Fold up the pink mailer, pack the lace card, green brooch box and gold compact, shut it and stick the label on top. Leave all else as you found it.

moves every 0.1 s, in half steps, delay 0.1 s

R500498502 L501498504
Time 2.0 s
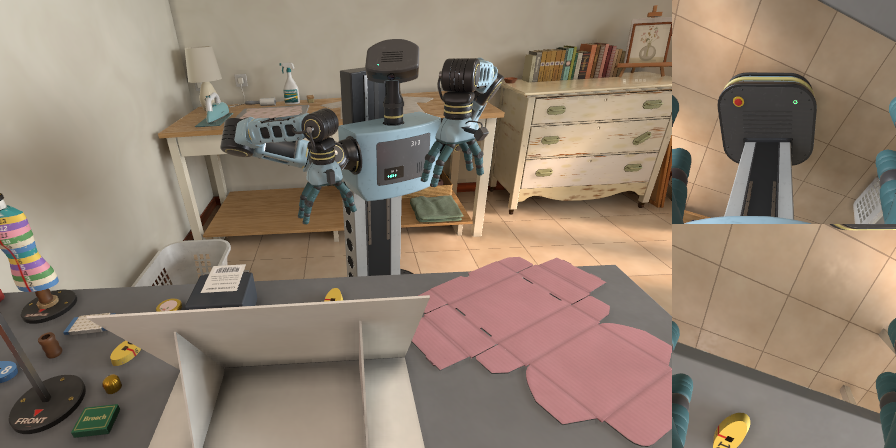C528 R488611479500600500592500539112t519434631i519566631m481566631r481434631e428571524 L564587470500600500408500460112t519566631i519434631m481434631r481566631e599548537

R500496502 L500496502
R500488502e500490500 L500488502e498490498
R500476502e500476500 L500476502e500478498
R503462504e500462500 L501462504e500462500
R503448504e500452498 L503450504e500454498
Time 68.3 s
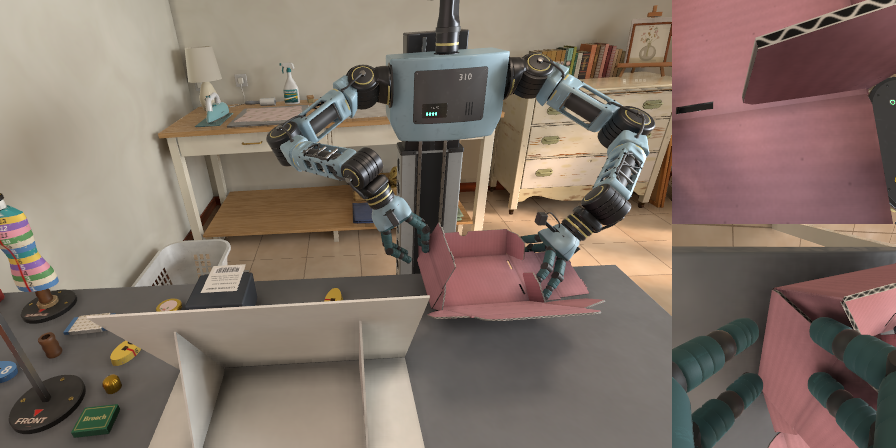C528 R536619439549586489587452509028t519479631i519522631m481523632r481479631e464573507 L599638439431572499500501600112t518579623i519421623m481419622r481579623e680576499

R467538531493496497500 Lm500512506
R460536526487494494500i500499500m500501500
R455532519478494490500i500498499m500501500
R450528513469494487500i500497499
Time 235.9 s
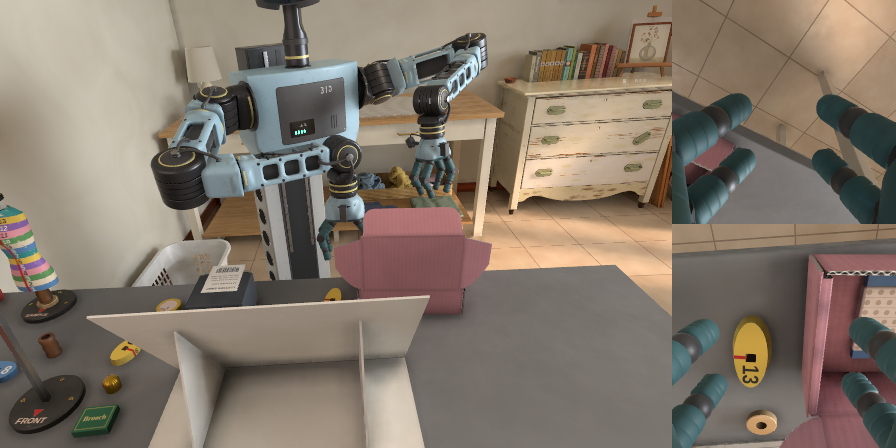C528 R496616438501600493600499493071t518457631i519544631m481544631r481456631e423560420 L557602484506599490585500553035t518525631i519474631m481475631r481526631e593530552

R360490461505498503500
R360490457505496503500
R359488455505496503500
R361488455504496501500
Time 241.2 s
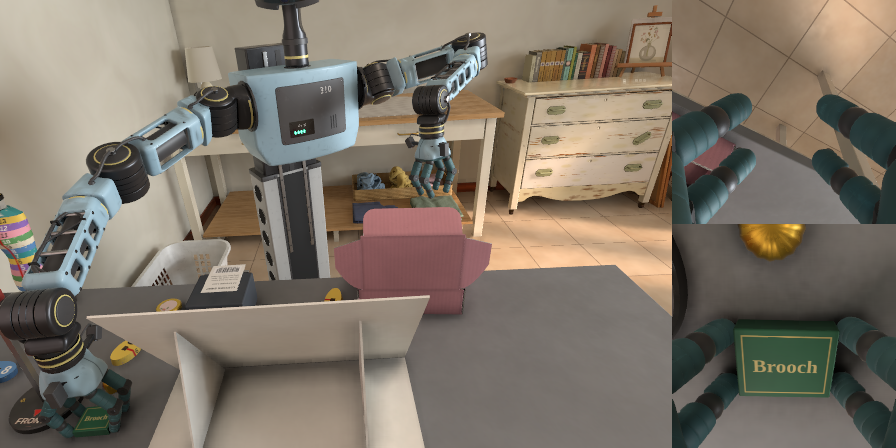C528 R392639357500600500600500508053t518467631i519536631m481535631r481465631e392559429 L557602484506599490585500553035t518525631i519474631m481475631r481526631e593530552

Rt500506499i500490499m500490499r500509499
Rt500510498i500483497m500483497r500516497
Rt500511498i500481497m500482497r500518497
Rm500482496
Rr500516497
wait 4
R501462504
R500426508
R500394524
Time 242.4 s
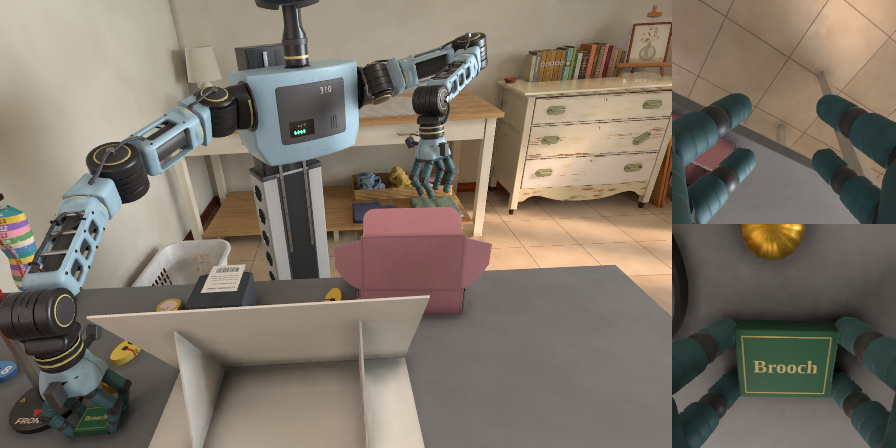C528 R392638357500600500600500508050t518468631i519535631m481533631r481467631e392559429 L557602484506599491585500553035t518525631i519474631m481475631r481526631e593530552

R502384544
R507396572
R512414595
R516440619
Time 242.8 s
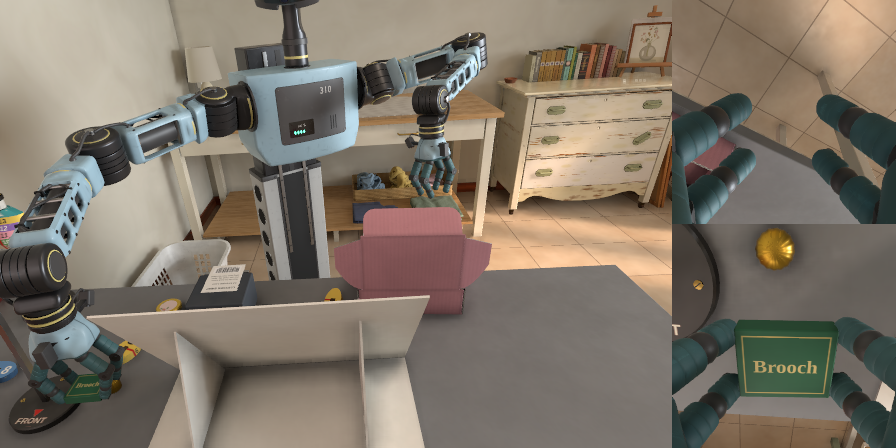C528 R392622362499600500600501508050t518468631i519535631m481533631r481467631e381551436 L557602484506599491585500553035t518525631i519474631m481475631r481526631e593530552

R521458632
R528472639
R538478635e449474589
R554482626504502497500
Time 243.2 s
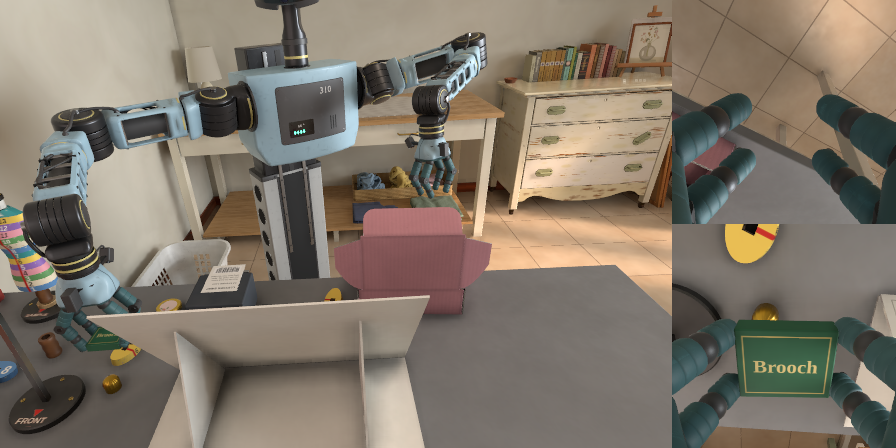C528 R395614381499600499600501508050t518468631i519535631m481533631r481467631e368544452 L557602484506599491585500553035t518525631i519474631m481475631r481526631e593530552

R570486615504504497500
R590490601504506497500
R606492588504508499500
R618494578502510500500
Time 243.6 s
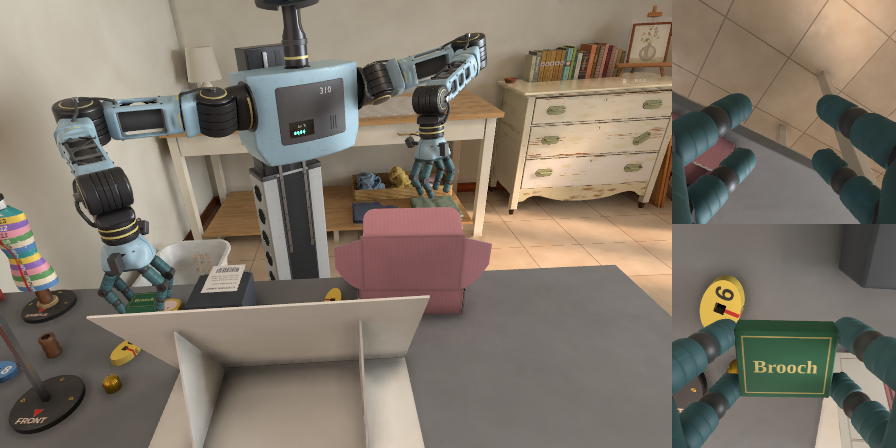C528 R407611401499600499600501505050t518468631i519535631m481533631r481467631e363541462 L557602484506599491585500553035t518525631i519474631m481475631r481526631e593530552

R625498570502510500500
R630500565502508498500
R634502562500508498500
R635504558
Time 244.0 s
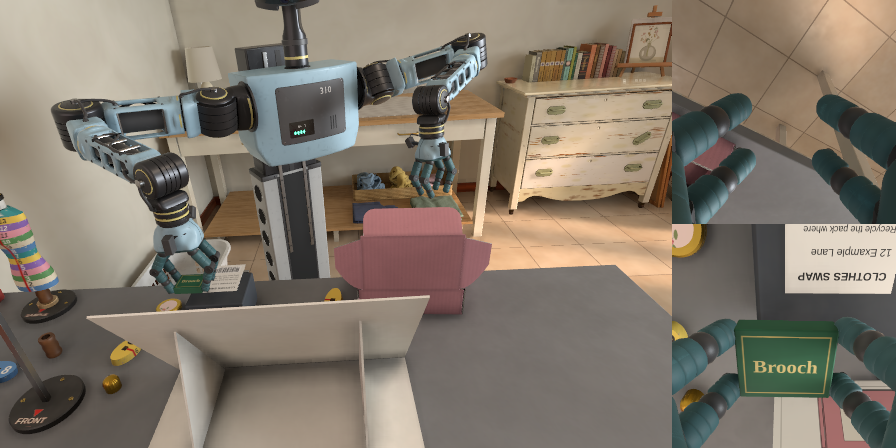C528 R423611411499600499600501501050t518468631i519535631m481533631r481467631e365542457 L557602484506599491585500553035t518525631i519474631m481475631r481526631e593530552

R637506556498506498500
R636510554498504498500
R636510554498504498500e588536402
R636510554496504499500
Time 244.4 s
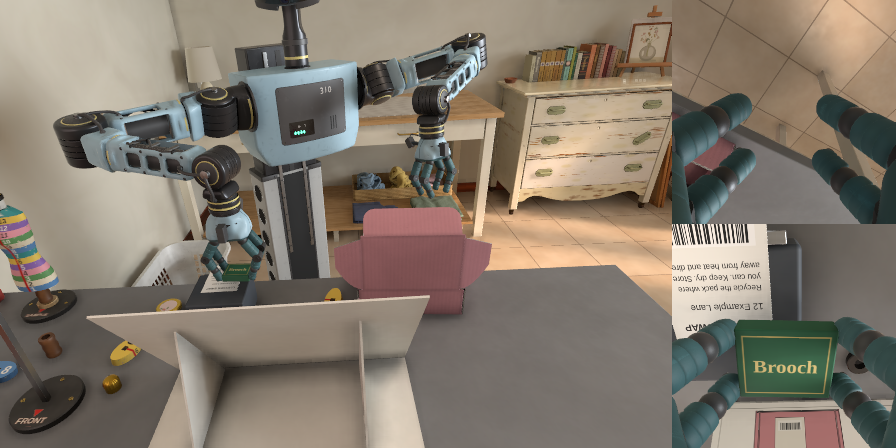C528 R445612419499600498600501497050t518468631i519535631m481533631r481467631e373548444 L557602484506599491585500553035t518525631i519474631m481475631r481526631e593530552

R636510552496504499500
R635510550496504499500
R635510550496504499500
R635510550
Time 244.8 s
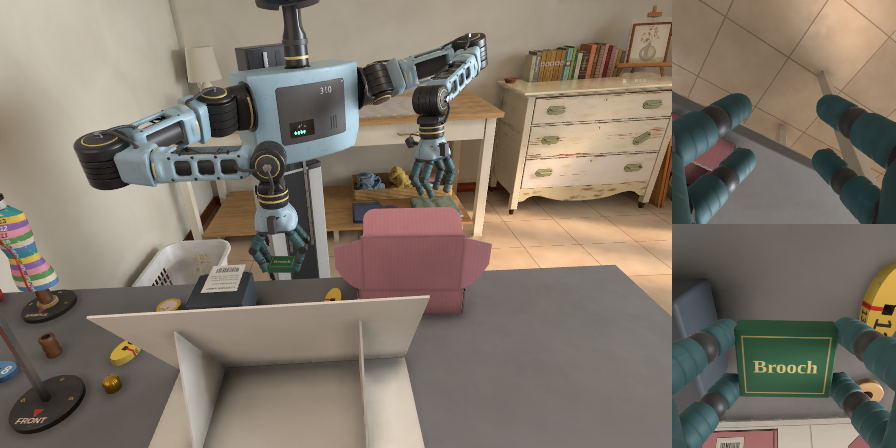C528 R467614427498600496600502495050t518468631i519535631m481533631r481467631e391554429 L557602484506599491585500553035t518525631i519474631m481475631r481526631e593530552

R635510546496502499500
R638512539
R638512529497502496500
R639514517e642514496
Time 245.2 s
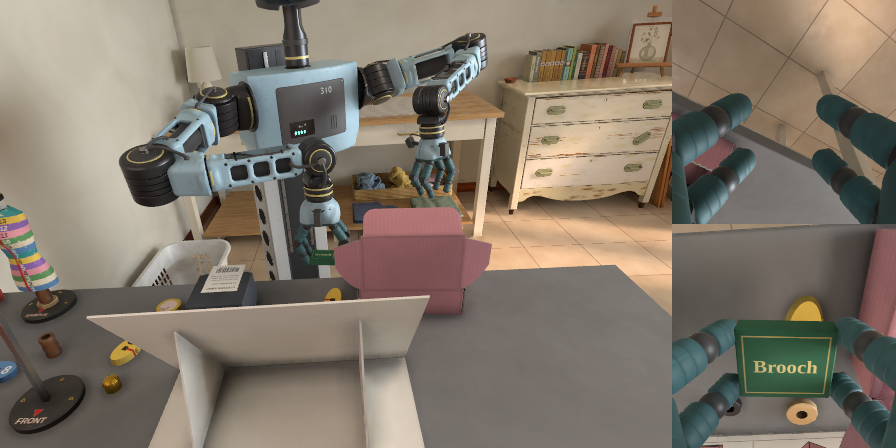C528 R488616434498600494600502493050t518468631i519535631m481533631r481467631e415559421 L557602484506599491585500553035t518525631i519474631m481475631r481526631e593530552

R639516504
R640516496498500498500
R633514491
R596510492
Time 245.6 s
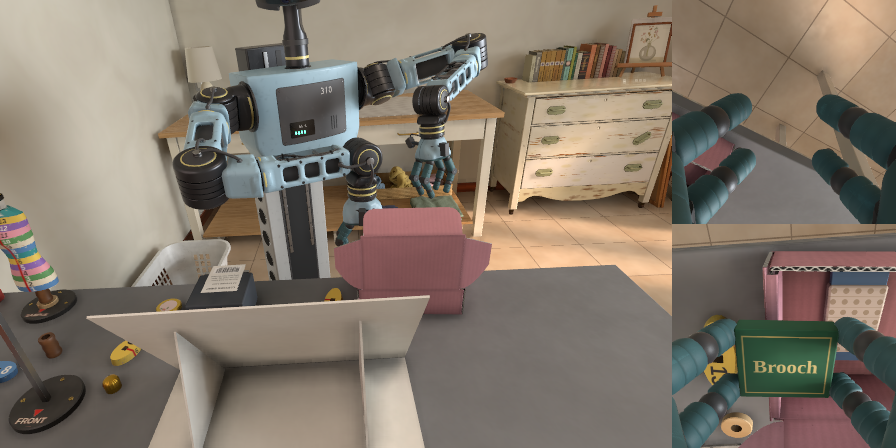C528 R514619436498600494600501492050t518468631i519535631m481533631r481467631e443562423 L557602484506599491585500553035t518525631i519474631m481475631r481526631e593530552

R554506496
R520502496
hold
hold
